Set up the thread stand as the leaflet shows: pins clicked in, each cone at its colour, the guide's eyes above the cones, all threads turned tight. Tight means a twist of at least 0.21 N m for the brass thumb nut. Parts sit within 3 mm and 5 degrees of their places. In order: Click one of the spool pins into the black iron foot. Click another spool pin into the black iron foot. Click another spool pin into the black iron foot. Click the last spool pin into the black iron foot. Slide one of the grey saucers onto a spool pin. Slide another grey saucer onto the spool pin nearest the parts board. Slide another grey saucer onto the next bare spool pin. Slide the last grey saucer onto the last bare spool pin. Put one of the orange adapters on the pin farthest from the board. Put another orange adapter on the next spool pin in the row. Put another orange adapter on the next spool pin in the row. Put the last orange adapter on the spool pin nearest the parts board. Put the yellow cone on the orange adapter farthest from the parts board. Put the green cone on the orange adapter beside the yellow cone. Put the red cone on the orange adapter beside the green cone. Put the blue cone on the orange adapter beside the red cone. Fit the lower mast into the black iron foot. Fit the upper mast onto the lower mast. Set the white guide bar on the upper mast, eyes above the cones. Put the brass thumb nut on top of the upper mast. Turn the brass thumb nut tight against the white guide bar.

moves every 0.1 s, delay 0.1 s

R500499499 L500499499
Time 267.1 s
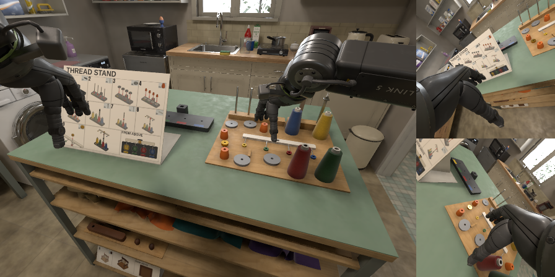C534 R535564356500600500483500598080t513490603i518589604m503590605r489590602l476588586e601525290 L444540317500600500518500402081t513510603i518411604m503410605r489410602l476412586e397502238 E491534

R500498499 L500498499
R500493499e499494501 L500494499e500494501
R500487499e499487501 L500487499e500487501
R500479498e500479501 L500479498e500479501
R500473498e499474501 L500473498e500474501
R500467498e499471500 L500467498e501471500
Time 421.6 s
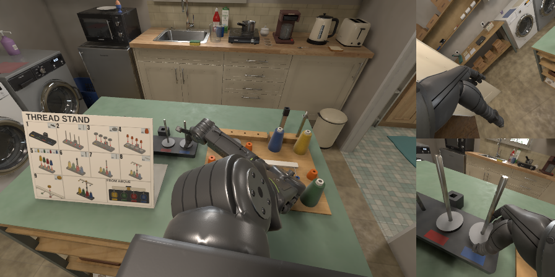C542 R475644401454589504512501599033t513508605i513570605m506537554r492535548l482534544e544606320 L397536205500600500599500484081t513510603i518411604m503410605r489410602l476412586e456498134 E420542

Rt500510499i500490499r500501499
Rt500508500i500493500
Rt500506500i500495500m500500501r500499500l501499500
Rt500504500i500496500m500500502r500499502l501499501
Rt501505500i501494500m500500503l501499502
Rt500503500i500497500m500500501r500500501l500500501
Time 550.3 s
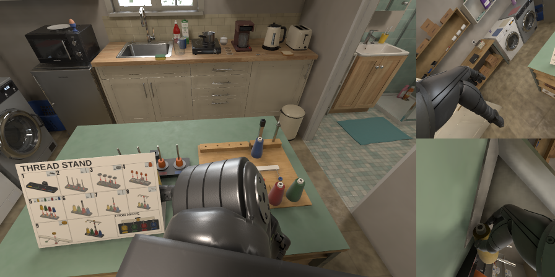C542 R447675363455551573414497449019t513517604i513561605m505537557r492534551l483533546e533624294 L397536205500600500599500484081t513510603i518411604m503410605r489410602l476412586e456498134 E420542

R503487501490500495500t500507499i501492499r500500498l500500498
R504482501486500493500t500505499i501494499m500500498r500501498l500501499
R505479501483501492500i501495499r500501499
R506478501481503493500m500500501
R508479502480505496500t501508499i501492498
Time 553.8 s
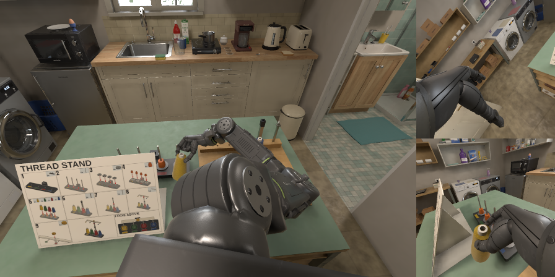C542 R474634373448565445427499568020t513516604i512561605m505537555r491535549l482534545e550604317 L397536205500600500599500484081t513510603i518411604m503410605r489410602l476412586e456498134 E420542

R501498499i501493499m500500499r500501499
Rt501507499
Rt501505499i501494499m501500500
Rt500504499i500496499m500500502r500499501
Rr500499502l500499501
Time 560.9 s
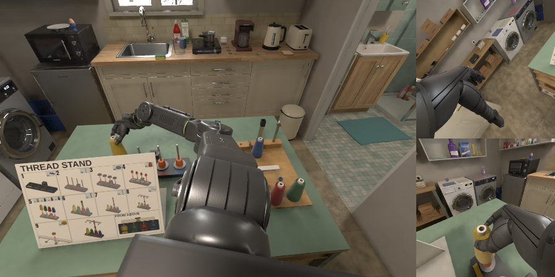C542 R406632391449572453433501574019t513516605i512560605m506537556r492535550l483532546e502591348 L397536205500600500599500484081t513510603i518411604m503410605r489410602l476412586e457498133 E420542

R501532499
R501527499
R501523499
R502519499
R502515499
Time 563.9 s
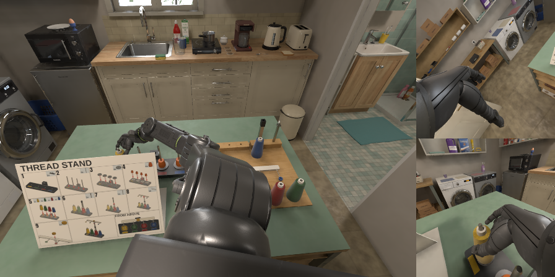C542 R406649391449572453433501574035t513506605i512572605m506537562r492534555l482532550e493599342 L397536205500600500599500484081t513510603i518411604m503410605r489410602l476412586e457498134 E420542

R503483498
R505478498e518489509
R514477497501502500500e530486511
R525478494501503499500e543483511
R540481491500504499500
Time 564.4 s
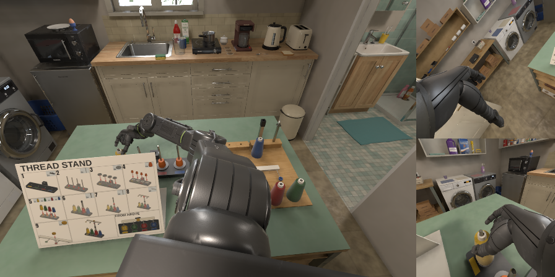C542 R407643391449572454433500575035t513506605i512572605m506537562r492533555l482533550e500596345 L397536205500600500599500484081t513510603i518411604m503410605r489410602l476412586e457498134 E420542

R554484488500505498500
R562487486500506498500
R566488484500507498500
R568488484500507498500
R569488485501507498500e563500469
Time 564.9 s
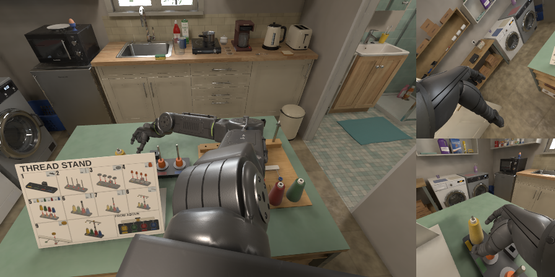C542 R428637387447574459440501580035t513506605i512572605m506537562r492533555l482533550e526586347 L397536204500600500599500484081t513510603i518411604m503410605r489410602l476412586e456498133 E420542

R570488486501508497500e558516456
R571489487501508497500e551529445
R572491487501508497500e542534439
R572494487501508498500e533536436
R572497486501508498500e524534436
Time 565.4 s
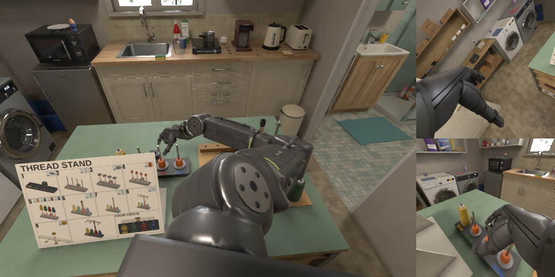C542 R457632382445577467450502586035t513506605i512572605m506537562r492533555l482533550e550591330 L396536205500600500599500484081t513510603i518411604m503410605r489410602l476412586e456498134 E420542

R572500486500508497500e522523440
R571501486500508497500e517518443
R571501486500508497500e515511447
R571501486500508497500e510512448
R571501485500507497500e510506452
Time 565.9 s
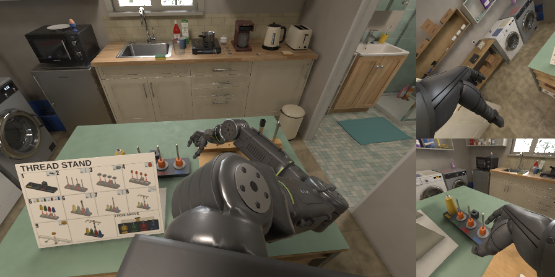C542 R486631378444579475461502592035t513506605i512572605m506537562r492533555l482533550e560601305 L397536205500600500599500484081t513510603i518411604m503410605r489410602l476412586e456498134 E420542

R572502485501507497500
R572501485501508498500
R571501486501508498500e507496463
R571502486500508497500e502500467
R569506485500508497500e500501472
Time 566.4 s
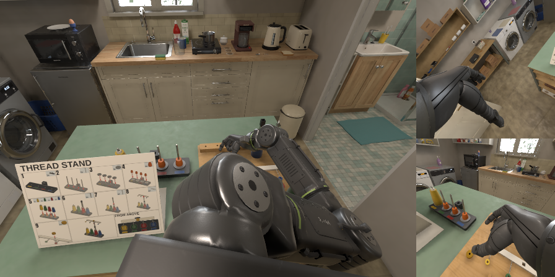C542 R516631373445581482471501596035t513506605i512572605m506537562r492533555l482533550e565601287 L397536205500600500599500484081t513510603i518411604m503410605r489410602l476412586e456498134 E420542

R569510485500508497500
R568514486501508497500
R568517486501508497500
R567518487501508497500e494506490
R567519487501508497500e488514498
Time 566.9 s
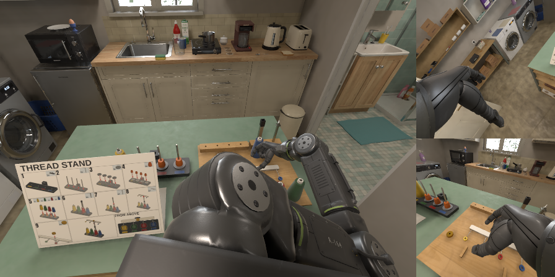C542 R545635368446584490483501598035t513506605i512572605m506537562r492533555l482533550e566600277 L397536205500600500599500484081t513510603i518411604m503410605r489410602l476412586e456498134 E420542

R566521486500508497500e491512502
R565522486500508497500e500501504
R562520486500508497500e506493506
R557518488501507497500
R547514490501506498500
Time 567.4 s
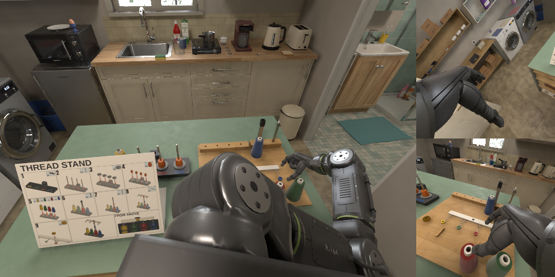C542 R573643364448585497494500600035t513506605i512572605m506537562r492533555l482533550e564602277 L397536205500600500599500484081t513510603i518411604m503410605r489410602l476412586e456498134 E420542

R533511493500504498500
R520507496
hold
R503502499500501499500
R500500499
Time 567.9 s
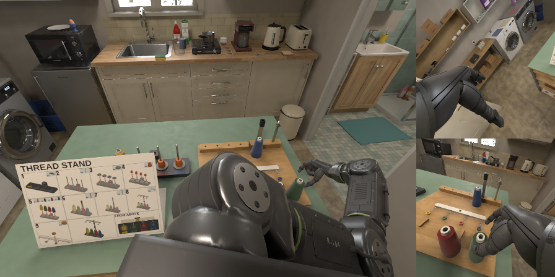C542 R586648361450586500500500600035t513506605i512572605m506537562r492533555l482533550e565600281 L396536205500600500599500484081t513510603i518411604m503410605r489410602l476412586e456498134 E420542

hold
hold
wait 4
R499501501
R498501501
hold
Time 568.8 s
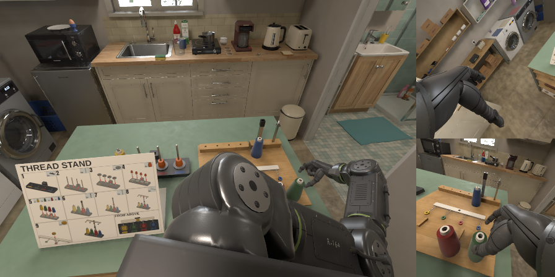C542 R587648361450587500500500600035t513506605i512572605m506537562r492533555l482533550e565600281 L396536205500600500599500484081t513510603i518411604m503410605r489410602l476412586e456498134 E420542

hold
hold
R499502500i501499500
R499504500t500505500i501494500m500500499
R498508500t499501500i500499500m499500500
R498512500i500501500
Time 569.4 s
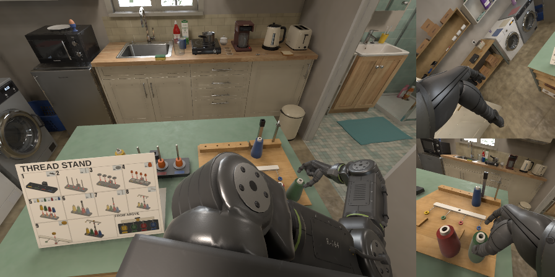C542 R586649362450587500500500600034t513507605i513570605m506537562r492533555l482533550e565600281 L396536205500600500599500484081t513510603i518411604m503410605r489410602l476412586e456498134 E420542

R498514500t500499500m500500501
R498514500
R499512500
R500511500
R500509500
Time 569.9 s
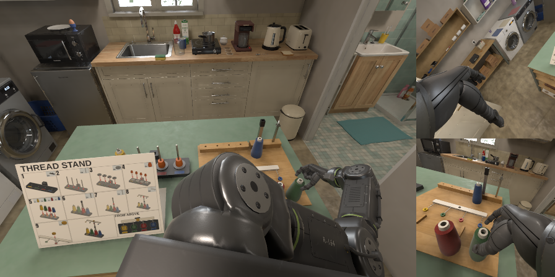C542 R585654361450587500500500600033t513507605i513571605m505537563r492533555l482533550e564602283 L396536205500600500599500484081t513510603i518411604m503410605r489410602l476412586e456498134 E420542

R500507500
hold
hold
hold
hold
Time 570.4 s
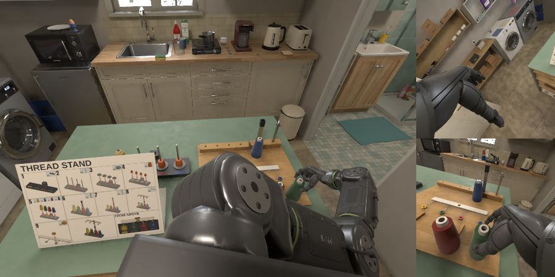C542 R586657362450587500500500600033t513507605i513571605m505537563r492533555l482533550e563603284 L396536205500600500599500484081t513510603i518411604m503410605r489410602l476412586e456498134 E420542

Rt500505500i500495500
Rt500510500i500490500
Rt500506500i500494500m500500499
Rt500500499i500499500
Rt500503500i500497500
Rt500507499i500491499
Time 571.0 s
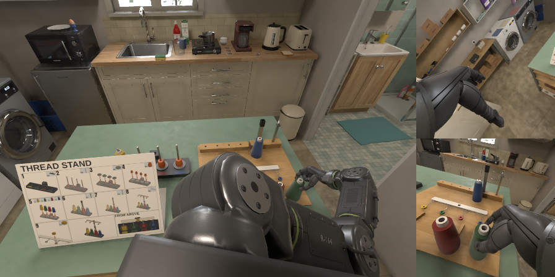C542 R586657362450587500500500600025t513513604i513565605m505537562r492533555l482533550e563603284 L396536205500600500599500484081t513510603i518411604m503410605r489410602l476412586e456498134 E420542

Rt501518497i502481496m500500498r500500498l500500498
Rt502526492i503475491m500500497
Rt502523494i503478493r500500497l501500498
Rt502521495i503480494m500500497l501501498
R499498500t501518496i503483496r500500498
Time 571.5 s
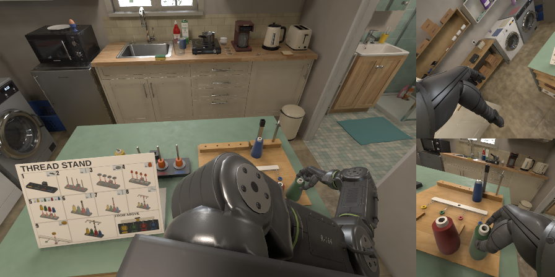C542 R586657362450587500500500600019t513516604i512560605m505537559r492533553l483533548e563603284 L396536205500600500599500484081t513510603i518411604m503410605r489410602l476412586e456498134 E420542

R499495500t501514497i502487497m500500497r500500498l500500498
R496487503500499500500t500510498i501490498r500500498l500500498
R492477507500497500500t500508499i500493499m500500497r500500498
R485465513500495500500t500506499i500494499r500501498
R479454519500494500500i500495499m500501499l500501499
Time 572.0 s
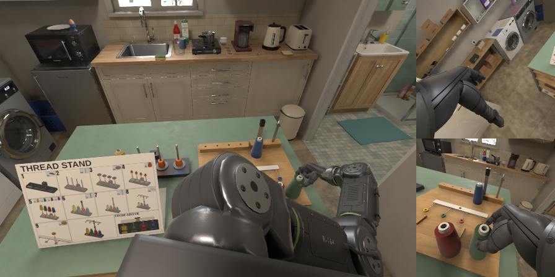C542 R584652363450587500498500600020t512515604i513561605m505537555r492533550l482533545e564602283 L396536205500600500599500484081t513510603i518411604m503410605r489410602l476412586e456498134 E420542

R473447524500492500500t501505499m500500501l500501500
R469444527500491500500m500500502r499501501
R464447527500491501500t501508499i501491499
R459453525500491501500t501513498i502488498m500500499r500501499
R452462523500491501500t501515497i502486497l500500499
